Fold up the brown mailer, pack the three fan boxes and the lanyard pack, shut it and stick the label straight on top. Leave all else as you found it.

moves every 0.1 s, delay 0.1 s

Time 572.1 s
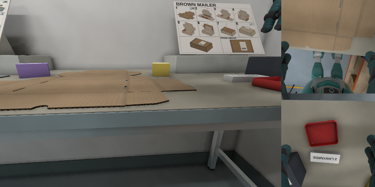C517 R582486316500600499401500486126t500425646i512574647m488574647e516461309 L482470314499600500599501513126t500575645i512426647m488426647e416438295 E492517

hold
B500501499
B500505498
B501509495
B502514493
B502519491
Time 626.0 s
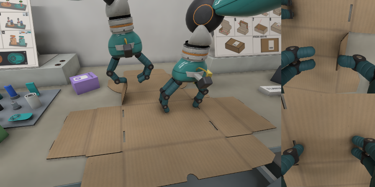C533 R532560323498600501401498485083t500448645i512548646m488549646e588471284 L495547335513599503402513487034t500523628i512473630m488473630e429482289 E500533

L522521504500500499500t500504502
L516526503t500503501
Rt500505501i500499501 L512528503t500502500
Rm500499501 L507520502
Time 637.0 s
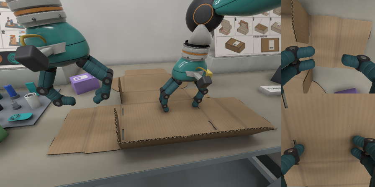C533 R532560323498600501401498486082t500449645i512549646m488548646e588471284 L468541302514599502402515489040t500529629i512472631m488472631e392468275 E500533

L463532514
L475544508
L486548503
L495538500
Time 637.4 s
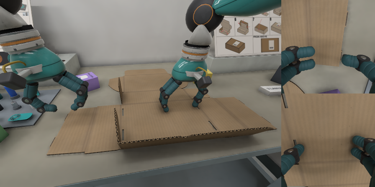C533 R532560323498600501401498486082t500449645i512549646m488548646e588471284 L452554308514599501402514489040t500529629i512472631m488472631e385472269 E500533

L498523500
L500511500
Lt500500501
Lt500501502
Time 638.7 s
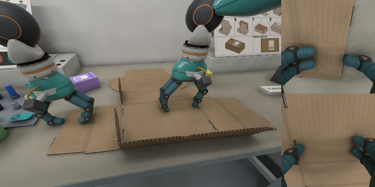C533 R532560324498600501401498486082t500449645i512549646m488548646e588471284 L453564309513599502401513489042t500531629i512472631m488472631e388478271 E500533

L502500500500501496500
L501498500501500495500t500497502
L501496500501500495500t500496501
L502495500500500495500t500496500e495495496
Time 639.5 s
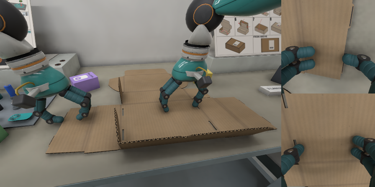C533 R532560323498600501401498486082t500449645i512549646m488548646e588471284 L453561309520598503403521489042t500531633i512472631m488472631e384476268 E500533

Lt500495496
L503499500t500495496
L504497501
L505495501t500495497
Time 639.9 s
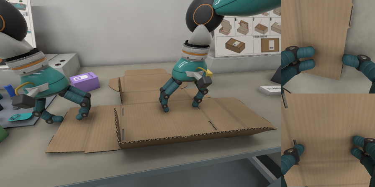C533 R532560323498600501401498486082t500449645i512549646m488548646e588471284 L453561309520598503403521489041t500530630i512472631m488472631e384476268 E500533

L506493501500500500500
L507492501500500501500t500494498
L509491501499500503500
L510491501499500505500
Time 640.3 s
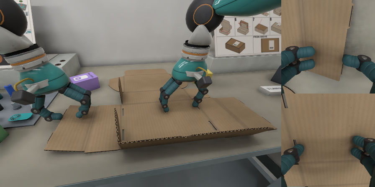C533 R532560323498600501401498486082t500449645i512549646m488548646e588471284 L454558309519598503403519489041t500531629i512472631m488472631e385475269 E500533

L509494501t500493498
L507497501500501501500
Lt500492498
L505500500
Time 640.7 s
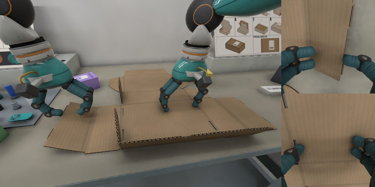C533 R532560323498600501401498486082t500449645i512549646m488548646e588471284 L455556309514599502402514489042t500531629i512472631m488472631e387474271 E500533

L506499500500500500500t500491498
L510495501499500506500
L516491502498500512500
Rt500505500 L520488502498500513500
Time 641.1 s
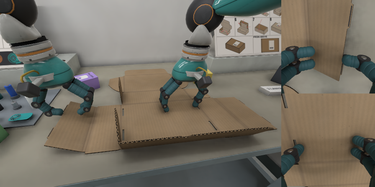C533 R532560323498600501401498486082t500449645i512549646m488548646e589471284 L455555309510600501401510489041t500530629i512472631m488472631e389473273 E500533

Ri500499500m500501500 L523488502499500510500t500491498
L518489503500500504500t500501501
L517489502500500497500t500505502
Rm500499501 L518491502501500491500t500506502
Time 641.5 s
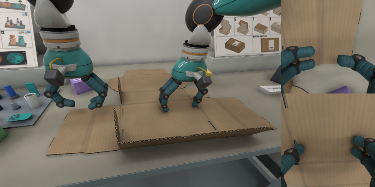C533 R531560323498600501401498485082t500450645i512549646m488548646e588471284 L462551310495600500401495489033t500522627i512472631m488472631e400471280 E500533

Rt500504500i500498501m500500501 L522493503502500487500t500504501
Rt500503500 L525500504501500488500
Ri500499501 L527506504501500492500e510507505
L526512504
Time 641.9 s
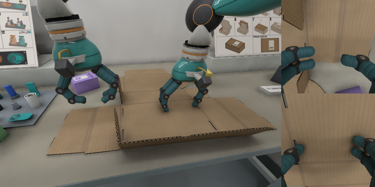C533 R532560323498600501401498485082t500449645i512549646m488548646e588471284 L472548311511599501401511489039t500528630i512472631m488472631e400473280 E500533

Rm500501501 L524516505500500499500
L520522506
L516522507
Ri500498501 L509515504
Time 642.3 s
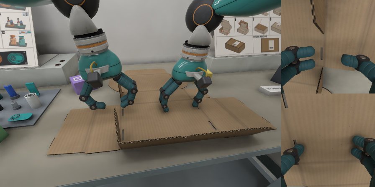C533 R532560323498600501401498485082t500449645i512549646m488548646e588471284 L483554313514599502402514489039t500529630i512472631m488472631e408478284 E500533

Rm500500501
hold
Rt500504501
L500501501
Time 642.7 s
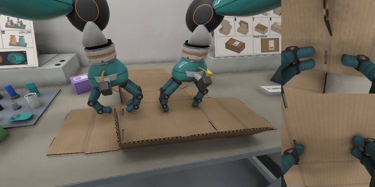C533 R532560323498600501401498485082t500449645i512549646m488548646e588471284 L485558313514599502402514489039t500529630i512472631m488472631e411480285 E500533

Rt500505500
Ri500498501m500499500 L492492500
R501510497t500506500i500497501 L476476497
L462473495
Rt500505500 L452488493
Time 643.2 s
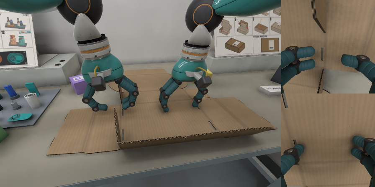C533 R531560323498600501401498485082t500449645i512549646m488548646e588471284 L480553313514599502402514489039t500529630i512472631m488472631e406477283 E500533

Ri500498500 L448503492e460491476
Ri500498501m500500501 L448509492
Rt500504501i500499501m500501501 L456515493
L470524495
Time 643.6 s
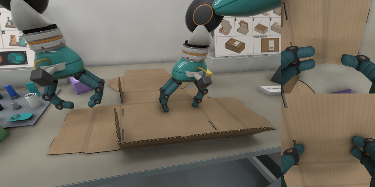C533 R532560323498600501401498485082t500449645i512549646m488548646e588471284 L459552310514599502402514489039t500529630i512472631m488472631e389472273 E500533

L483529498
Rt500503500 L493527500
Rt500504500 L501519501
Rt500505500i500498501m500500501 L506510501
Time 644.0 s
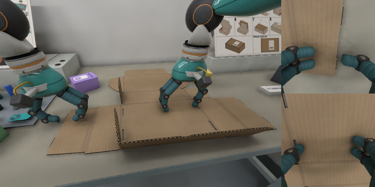C533 R532560323498600501401498485082t500449646i512549646m488548646e588471284 L451562308514599502402514489039t500529630i512472631m488472631e385477269 E500533

L509505501
L511504501
L509504501
L506503501
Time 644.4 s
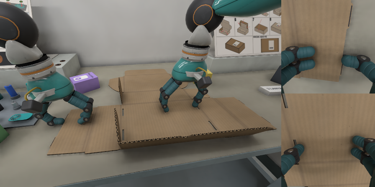C533 R532560324498600501401498485082t500449646i512549646m488548646e588471284 L453564309513599502402513489041t500530628i512472631m488472631e387479271 E500533

L505502500500500498500t500498502
L504500500500500497500t500497502
L503498500500501496500t500496502
L502497500500501496500t500495501
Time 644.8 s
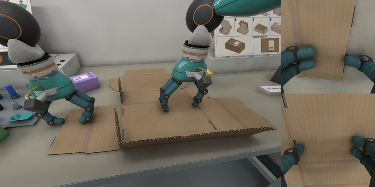C533 R532560324498600501401498485082t500449646i512549646m488548646e588471284 L454563309514599502402514489043t500533630i512472631m488472631e387479271 E500533

L503495500501500496500t500494500
L503493501t500494499
L503493501500500497500t500493498
L503496501500500498500t500493497
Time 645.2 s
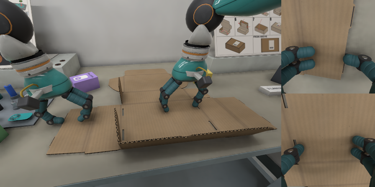C533 R532560323498600501401498485082t500449646i512549646m488548646e589471284 L454562309518598503402518489043t500532632i512472631m488472631e385478269 E500533

Lt500493497
L504500501t500493497
Lt500493497
L505497501t500493497
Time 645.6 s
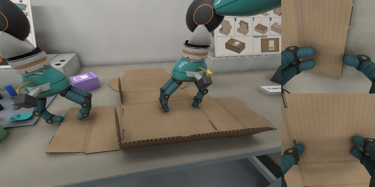C533 R532560323498600501401498485082t500449646i512549646m488548646e589471284 L453561309519598503402519489041t500531631i512472631m488472631e385477269 E500533

L506493501t500493496
L508490501t500493496
L509489501500500500500e505492505
L510489501500500501500t500492497
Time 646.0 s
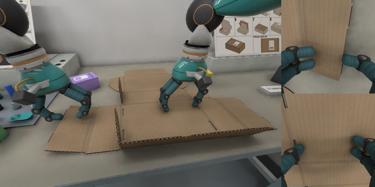C533 R532560323498600501401498485082t500449646i512549646m488548646e589471284 L454559309519598503402519489041t500530630i512472631m488472631e385476269 E500533

L512489501499501502500
L511493501
L509497501500500500500
Lt500493499
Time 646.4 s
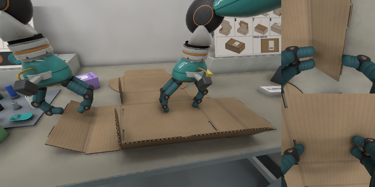C533 R532560323498600501401498485082t500449646i512549646m488548646e588471283 L456555309516599502402516489040t500530628i512472631m488472631e387474271 E500533

hold
hold
Rt500504500 L511497501499501502500t500492500
L515493502499500504500
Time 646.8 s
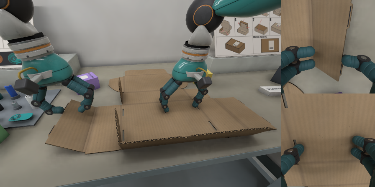C533 R532560324498600501401498485082t500449646i512549646m488548646e589471284 L456554309515599502402515489040t500529628i512472631m488472631e387473271 E500533

L518492502499500505500
Rm500501500 L518494502499500506500
Ri500499500 L515497501
Rt500504500
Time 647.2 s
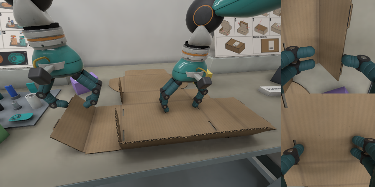C533 R532560324498600501401498485082t500449645i512548646m488548646e588471284 L460550310506600501401506489040t500530629i512472631m488472631e393471276 E500533

Lt500493501
Rt500503500i500499501m500501501 Lt500495502
Ri500500501 Lt500497503
hold
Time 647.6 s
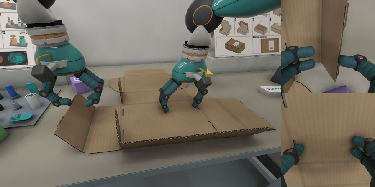C533 R532560324498600501401498485082t500449645i512549645m488548646e588471284 L461549310505600501401505489036t500525627i512472631m488472631e395471277 E500533

Rm500502501 Lt500499504
Lt500500504
L510503501500500500500t500500504
L517500501500500502500t500500504
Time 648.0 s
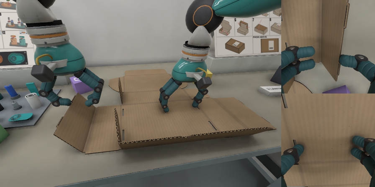C533 R532560324498600501401498485082t500449645i512549646m488548646e588471284 L461549310505600501401505489037t500526628i512472631m488472631e394471277 E500533

L522499502500501500500t500499504
L524500502500501496500t500499503
L526504503500500492500
L528510503500500490500
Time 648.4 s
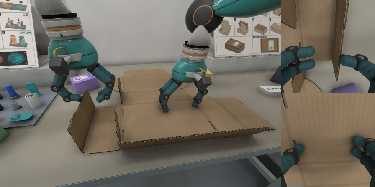C533 R532560324498600501401498485082t500449645i512549646m488548646e588471284 L469546311506600501401506489036t500526629i512472631m488472631e399471280 E500533

Ri500499501 L528516503500500492500t500504504
Rm500501501 L526520504t500507505
L523522506t500507503
L520523507
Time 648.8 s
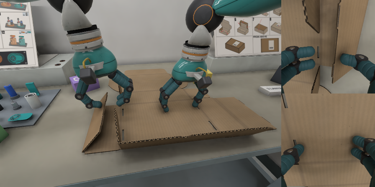C533 R532560323498600501401498485082t500449645i512549646m488548646e588471284 L481552312514599501402514489039t500529632i512472631m488472631e405476283 E500533

L512519505t500502500e514508504
Rt500504501i500498501m500500501 L505509503501500500500t500501499e506501502
hold
Rt500505501 Lt500499498
